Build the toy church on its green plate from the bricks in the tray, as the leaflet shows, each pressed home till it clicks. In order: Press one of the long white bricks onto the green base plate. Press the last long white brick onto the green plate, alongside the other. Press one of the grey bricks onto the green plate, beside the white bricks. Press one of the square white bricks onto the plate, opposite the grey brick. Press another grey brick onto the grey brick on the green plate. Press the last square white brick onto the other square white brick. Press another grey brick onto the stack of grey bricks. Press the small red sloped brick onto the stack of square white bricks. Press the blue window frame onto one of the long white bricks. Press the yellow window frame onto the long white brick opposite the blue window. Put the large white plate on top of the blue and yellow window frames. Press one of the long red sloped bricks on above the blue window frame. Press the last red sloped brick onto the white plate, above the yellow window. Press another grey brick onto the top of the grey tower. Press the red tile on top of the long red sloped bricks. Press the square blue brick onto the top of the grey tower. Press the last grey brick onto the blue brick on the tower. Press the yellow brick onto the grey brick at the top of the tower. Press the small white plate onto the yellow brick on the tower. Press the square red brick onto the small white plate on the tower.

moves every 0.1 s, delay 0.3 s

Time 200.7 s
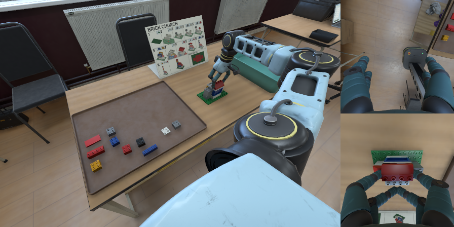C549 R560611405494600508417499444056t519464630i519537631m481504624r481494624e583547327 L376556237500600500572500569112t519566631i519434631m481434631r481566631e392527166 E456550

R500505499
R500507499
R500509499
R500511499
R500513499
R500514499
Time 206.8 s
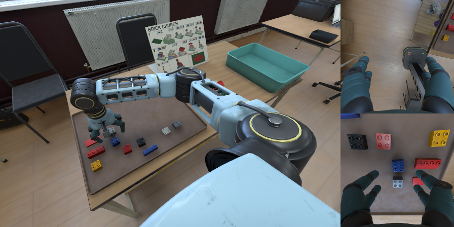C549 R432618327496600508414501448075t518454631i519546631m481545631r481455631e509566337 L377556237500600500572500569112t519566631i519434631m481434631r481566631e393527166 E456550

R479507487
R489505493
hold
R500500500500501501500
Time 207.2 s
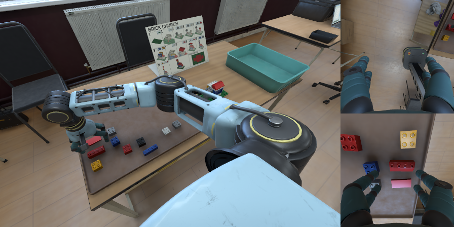C549 R421620319496600508415501448075t518454631i519546631m481545631r481455631e499567331 L377556237500600500572500569112t519566631i519434631m481434631r481566631e393527167 E456550

hold
R501499500
hold
R502503500t500503500i500496500m500496500r500505500
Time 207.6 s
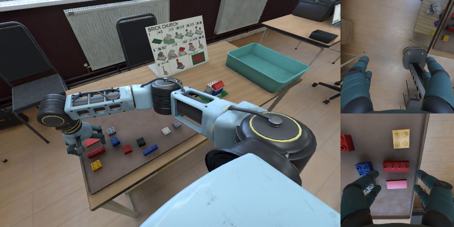C549 R418621318495600508414500449075t518454631i519546631m481545631r481455631e496567329 L377556237500600500572500569112t519566631i519434631m481434631r481566631e393527167 E456550

R503509501t500510500i500485500m500486500r500515500
R504514502t500505500i500494500m500494500r500506500
R503516502t500499500i500501500m500501500r500498500
R502515501e500503499
R501512500
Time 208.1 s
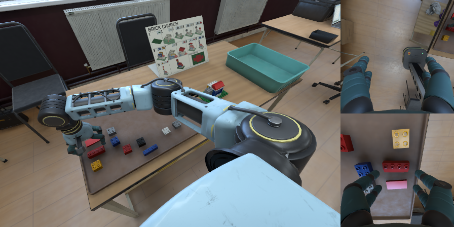C549 R418622318495600508414500449067t518458631i519542631m481541631r481459631e496568329 L377556237500600500572500569112t519566631i519434631m481434631r481566631e393527167 E456550

R501508500
hold
R502501500m500501500
R502500500
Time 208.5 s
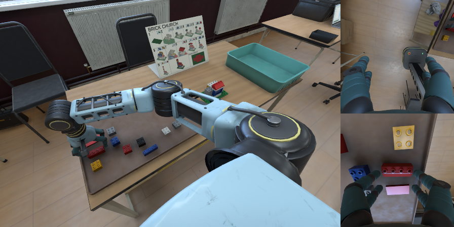C549 R419627319495600508414500449068t518458631i519542631m481541631r481459631e497569329 L377556237500600500572500569112t519566631i519434631m481434631r481566631e393527167 E456550

hold
hold
hold
hold
R502500501
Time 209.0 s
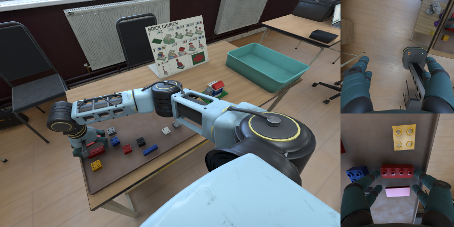C549 R419628319495600508414500449069t518457631i519542631m481542631r481458631e497569329 L377556237500600500572500569112t519566631i519434631m481434631r481566631e393527167 E456550

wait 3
R502499500t500506500i500495500m500495500r500505500
hold
Ri500495500m500495500r500505500
Rt500501500i500499500m500499500r500501500
Rt500513498i500480497m500481497r500519497
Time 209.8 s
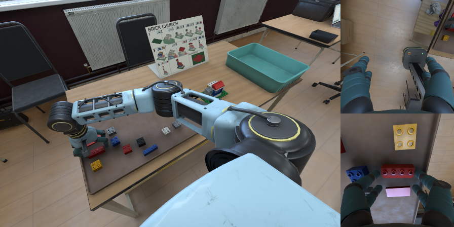C549 R419629319495600508414500449064t518460631i519540631m481540631r481460631e497569329 L377556237500600500572500569112t519566631i519434631m481434631r481566631e393527167 E456550

Rt500525494i500462489m500464489r500537489
R501498500t500530492i500455484m500459484r500541484
R501493500t500523495i500464490m500480493r500520493
R501486500t501515498i500474495m500506504r500493504
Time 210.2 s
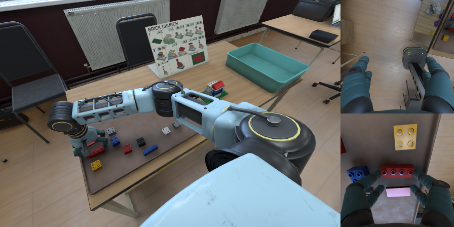C549 R419628319495600508414500449058t518463631i519538631m481529630r481471630e497569329 L377556237500600500572500569112t519566631i519434631m481434631r481566631e393527167 E456550

R501478500t501510499i500482497m500516507r500483507
R501475500t500506500i500487498m500519506r500481506
R502481500t500505500i500490499m500517504r500483504
Rt500503500i500493500m500513502r500487502
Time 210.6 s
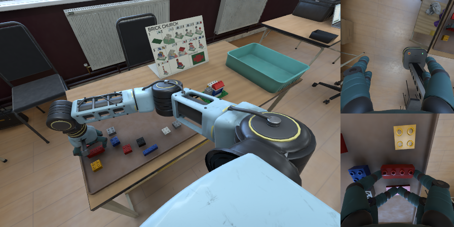C549 R419627319495600508414500449057t518464630i519538631m481507624r481493624e497569329 L377556237500600500572500569112t519566631i519434631m481434631r481566631e393527167 E456550

R501496500t500503500i500495500m500510501r500490501
Rt500502500i500496500m500508501r500493501
Rt500501500i500497500m500506500r500494500
Rt500503500i500494500m500501500r500499500
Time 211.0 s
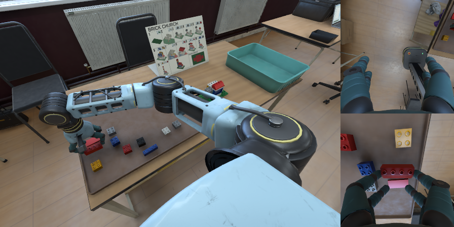C549 R419620319495600508414500449059t519463631i519538631m481528630r481471630e497566330 L377556237500600500572500569112t519566631i519434631m481434631r481566631e393527167 E456550

R505497502t500512498i500481497m500486497r500514497
R511493506t500525494i500463489m500468490r500532490
R522490514t500535489i500449478m500456480r500544480
R533489522m500467483r500533483
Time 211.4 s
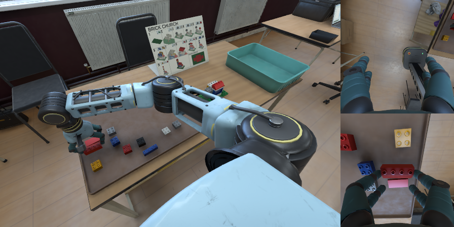C549 R419620319495600508414500449060t519462631i519539631m481534631r481466631e497566330 L377556237500600500572500569112t519566631i519434631m481434631r481566631e393527167 E456550

R543490529t500539486i500444472m500479488r500521488
R550490533r500518489
R553489535500499499500m500482489e552493522
R554489536e553490519
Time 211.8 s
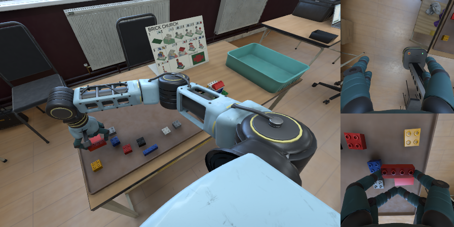C549 R425617323495600508414500449056t519465630i519537631m481505623r481495622e503566334 L377556237500600500572500569112t519566631i519434631m481434631r481566631e393527167 E456550

R554489536500499499500
R555489537
R555489537
R555489537500499499500
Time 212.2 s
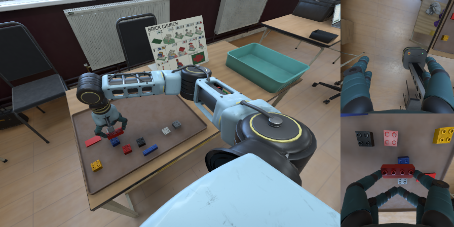C549 R442614334494600508415499448056t519465630i519538631m481505623r481495623e520564342 L377556237500600500572500569112t519566631i519434631m481434631r481566631e393527166 E456550

R554489536
R554490536
R554489536
R554489536
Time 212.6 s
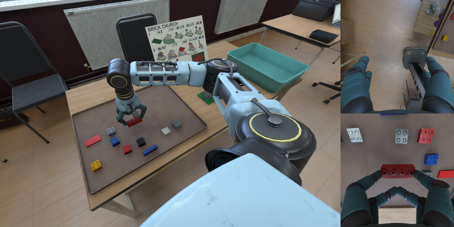C549 R460610347494599508415500447056t519465630i519538631m481505623r481495623e539561345 L377556237500600500572500569112t519566631i519434631m481434631r481566631e393527166 E456550

R554489536500499500500
R554489536
R554489536
R554489536500499499500
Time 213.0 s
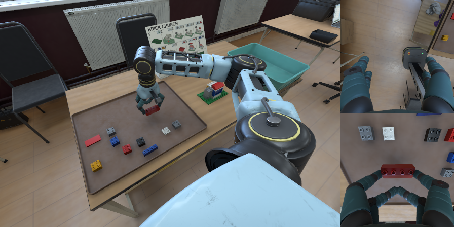C549 R480606361494600508415500447056t519465630i519538631m481505623r481495623e560556341 L377556237500600500572500569112t519566631i519434631m481434631r481566631e393527166 E456550

R553489536
R553489536i501444473
R553489535
R553489535i501444473
